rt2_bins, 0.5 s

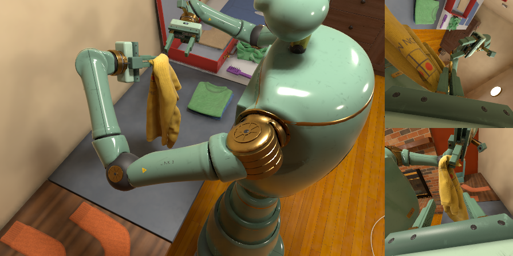R 413 -116 1244, -15 97 -21, 99 16 1, 62. L 423 16 1289, -33 -85 -42, 24 -51 83, 5. Base. Camera 0 624 1862, 27 -57 -78, -90 -44 1

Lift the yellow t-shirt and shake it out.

0 113 140 128 128 128 131 111 123 130 125 128 129 87 255 128 128 128
